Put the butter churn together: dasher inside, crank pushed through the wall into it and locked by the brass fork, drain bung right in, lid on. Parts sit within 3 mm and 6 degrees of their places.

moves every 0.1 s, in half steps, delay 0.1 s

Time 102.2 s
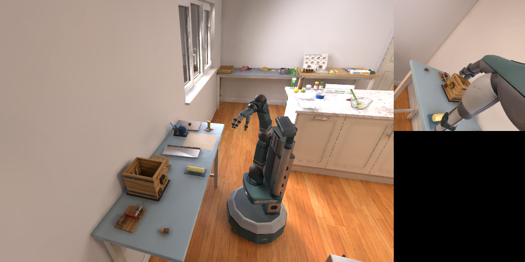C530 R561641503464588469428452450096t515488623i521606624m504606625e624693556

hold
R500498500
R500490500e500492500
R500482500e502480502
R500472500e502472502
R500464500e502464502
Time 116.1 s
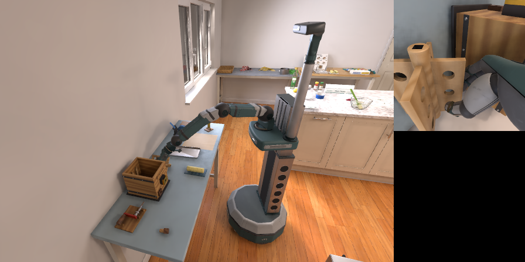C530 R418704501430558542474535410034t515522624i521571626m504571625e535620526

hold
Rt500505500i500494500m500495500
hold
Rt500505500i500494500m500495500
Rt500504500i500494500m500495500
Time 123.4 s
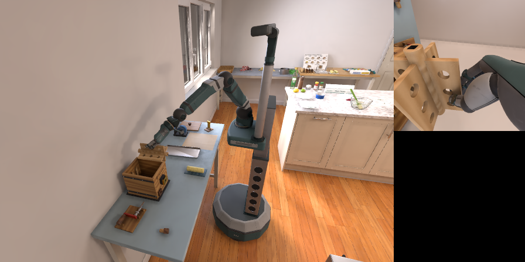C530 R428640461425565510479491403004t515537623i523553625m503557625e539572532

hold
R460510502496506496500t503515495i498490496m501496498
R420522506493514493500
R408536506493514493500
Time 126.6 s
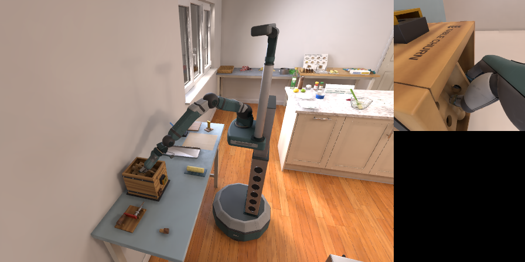C530 R410685462432572517471495405003t514537623i520554625m504557625e516601521

R502506500
R504498500500500498500
R504494498500500496500
R504490498501502492500
R502492498503502488500
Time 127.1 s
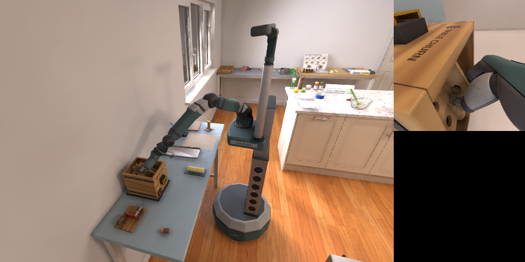C530 R410685462433573517470495405004t514537623i520554625m504557625e516601521

R498498498504502485500
R494506497506504483500
R494510497506504483500
hold
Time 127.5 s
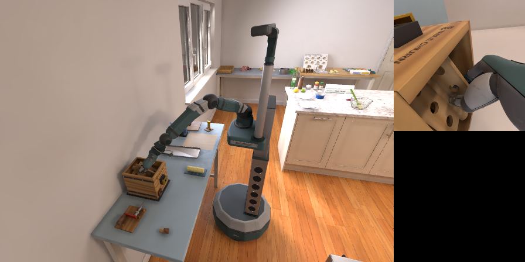C530 R410685462441578521468501405003t515537624i520554625m504556625e515603521

hold
R500508502500500498500
hold
hold
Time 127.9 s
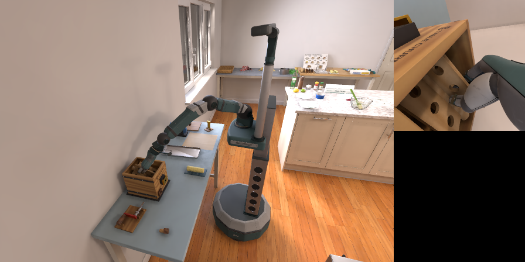C530 R410685461445580522468504405003t514537624i520554625m504556625e514605520

R500502500
R500496500
R502490500
R504486502498500500500
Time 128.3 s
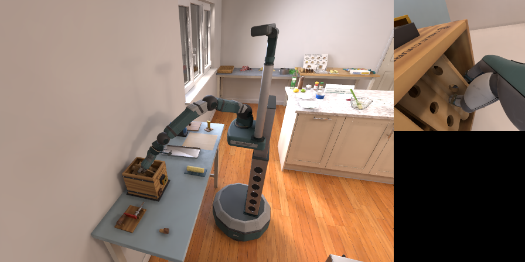C530 R410685461445580523467504406004t515537624i520554625m504556625e514604520

R504482502498502500500
R502482502500502498500
R498486500501502492500
R496490500505504487500
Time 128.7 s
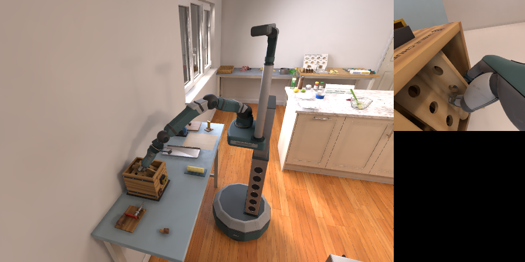C530 R410681462446581523467504406004t515537624i520554625m504556625e515603521

R494496499504504485500
R496500498504504485500
R498502500
R500500502502500496500
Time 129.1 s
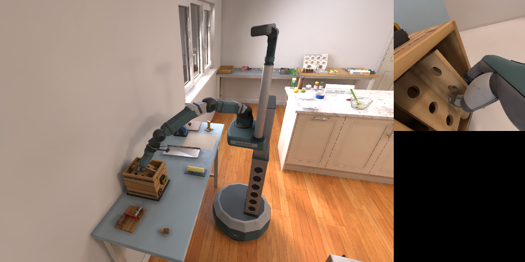C530 R410681461455585527465511407004t515536624i520554625m504556625e513608520

hold
hold
R500506500
R500512502498502500500
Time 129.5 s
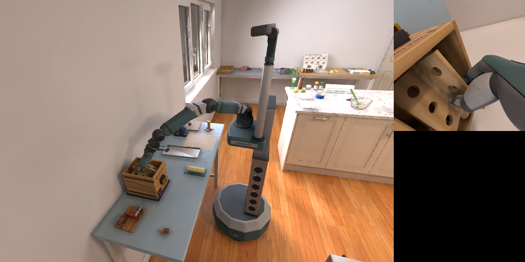C530 R410682461456586527465511407004t515536624i520554625m504556625e513609520

R502516504
R502514504498500502500
R500514502498498504500
R500512502499498506500
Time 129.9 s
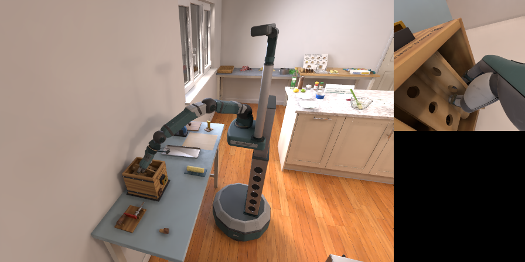C530 R410685462454585526464509407004t515536624i520554625m504556625e513608520

R500514504499496510500
R499518506499496512500
R499520506499496512500
R498524504497496512500
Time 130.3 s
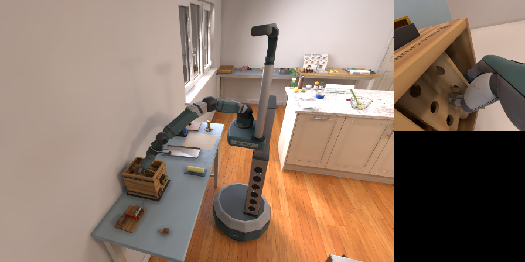C530 R410686462448582524466506406003t515537624i520553625m504556625e513606520

R498524504497496512500
R499528506499496512500t505515495i500489496m500498500
R497534506499498510500
R495540507497498510500t502515495m500495498
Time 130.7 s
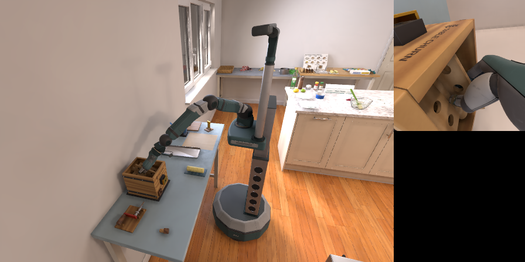C530 R410686462438576520469500405004t514537624i520554626m504557626e515604521

R495544507497498510500
R493548507497500508500t502509497i500492497m500496498
R493548507498500504500t503504499i500495498m500498499
hold
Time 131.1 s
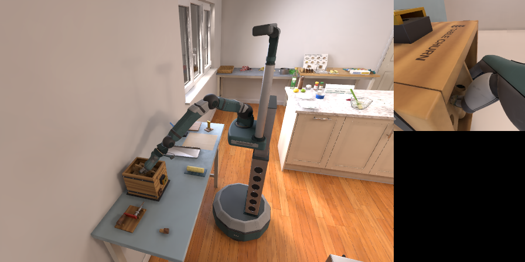C530 R410687462432571517470494405005t512536623i521554626m504557626e515603521

hold
hold
R492538505
R494530505
R494522505502500498500
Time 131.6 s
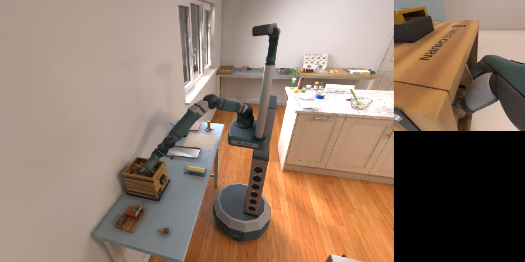C530 R410687462431571517470493405005t512536623i520555625m504558626e515602521

R496514504
R498508502502500500500
R498500502
R496494500502500496500
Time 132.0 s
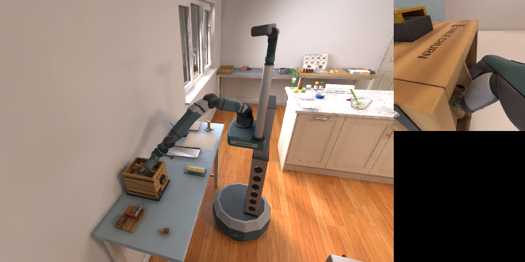C530 R410686463431571516471494405005t513536624i521554625m504557625e515602521

R494490501503502490500
R494486499504502485500t500507498i500495498
R496486498506502483500t499509498i500494498
R496486498506502483500t499510497i500493498m500498499
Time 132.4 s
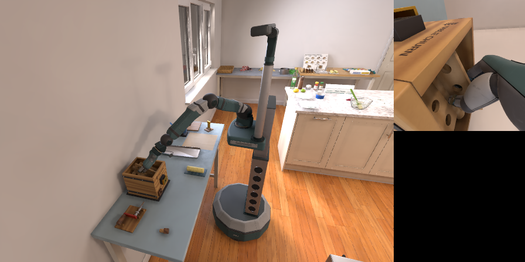C530 R409684462437575519469499405005t515535624i521554625m504556625e515602521

R496488498506502483500t499511497
R494488499506502485500t499512496i499491496m501496498
R494490501508502485500t499513496i499490496
R494492501508502485500i498489496
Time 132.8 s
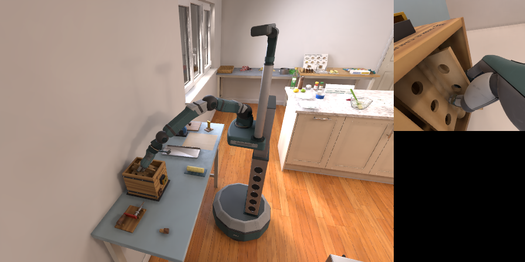C530 R409682462446581524468507406004t515536624i522554626m504556625e514605521

R494490499508502485500t500515495m500496499
R494490499508502485500t500516494i498488495
R494492499508500485500
R496496500505500491500
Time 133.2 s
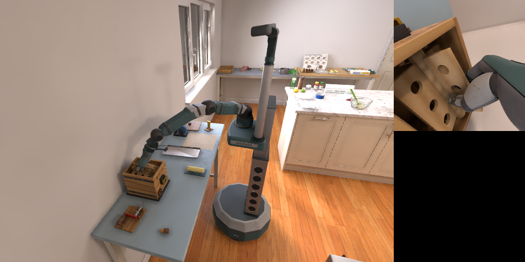C530 R408681462457585530469518407003t514536624i520553626m504555625e511614519

R498498502
hold
hold
hold
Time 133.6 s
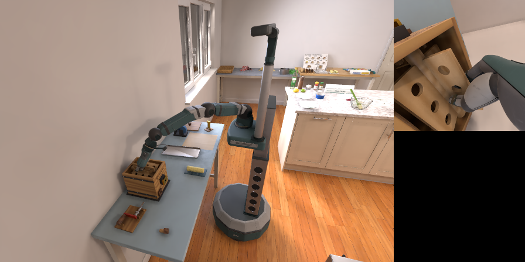C530 R408681462458585531469519407003t514536624i520553625m504556625e511615519

R500500502496504500500
R502500504494506503500
R504504504t500516494i500488495
R502508502498502500500
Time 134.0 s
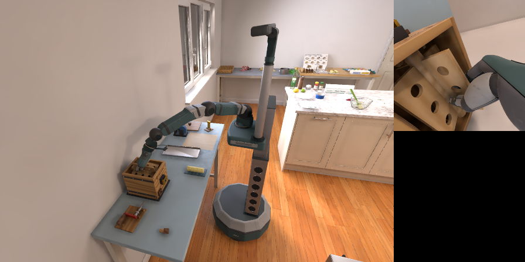C530 R408681462458586530467516407003t514536624i520553625m504556625e511613519

R500510500
R500512500500500500500
R502510500
R502510500
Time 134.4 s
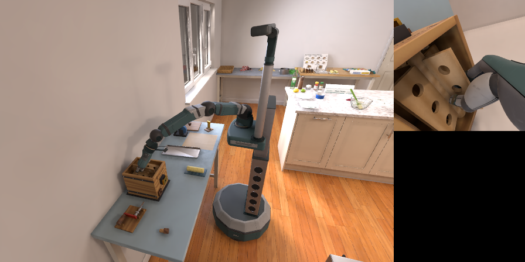C530 R408683462458586530466516407003t513537624i521553626m504556625e511613519

R502510500
R500510500
R500510502
R500510502
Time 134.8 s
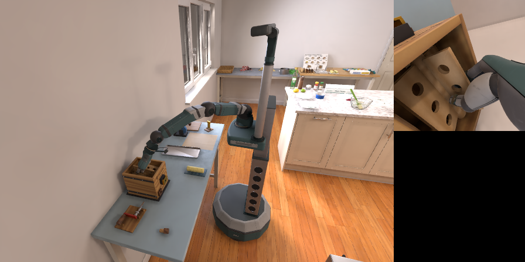C530 R408686462458586530466515407003t513537624i521553626m504556626e511614519

R502512500
R502510500
R500510500
R500510500
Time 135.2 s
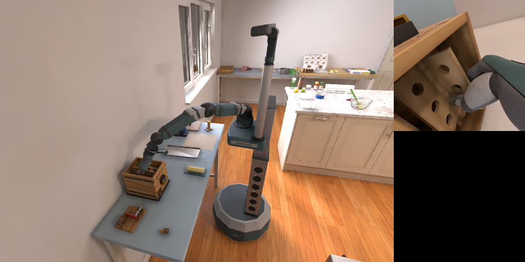C530 R408688462458586530466515407003t513537624i521554626m504556626e510615519

R500510500
R502510500
R502508502498498504500
R502508502497496510500
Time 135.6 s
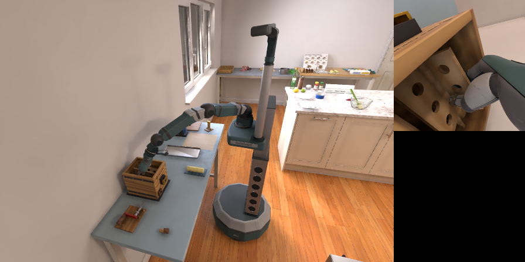C530 R408690462458586529466515407003t513537624i521554626m504556626e510616518

R502506502497496512500
R502508504497496512500
R502508504497496512500
R502506504495496513500
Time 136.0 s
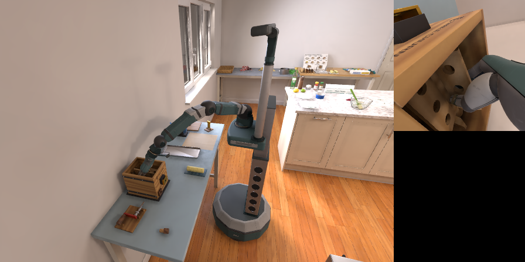C530 R408692462449582526468510406003t513537624i521553626m504556626e512611519

R502504504495498513500
R502504504495498513500
R502504504497496512500
R502504504497496512500
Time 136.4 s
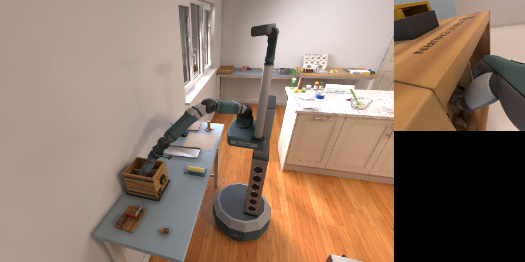C530 R408693463442578523469504405003t513537624i521553626m504556626e512609520

hold
hold
hold
R498500502t500508498i499494498m500497499
Rt500499500i500499500m500499500
